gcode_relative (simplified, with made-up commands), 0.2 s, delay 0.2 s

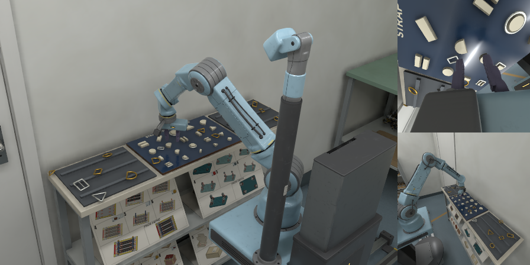R 592 79 902, 5 -8 -100, -77 -64 1, 33. Base. Camera -662 1002 1847, 65 -56 -51, -64 -77 3

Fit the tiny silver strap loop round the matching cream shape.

G91 G1 X5.4 Y10.9 Z-6.6 A1.2 B0.0 C2.4 S32.5
